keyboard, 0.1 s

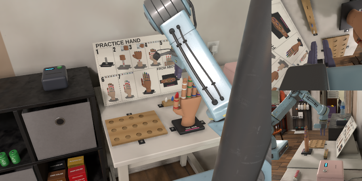R 165 438 868, 0 100 -1, 29 -1 -96, 14. Base. Camera 608, -2 51 86, 100 3 0

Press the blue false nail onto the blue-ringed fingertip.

> a2 f21 w5
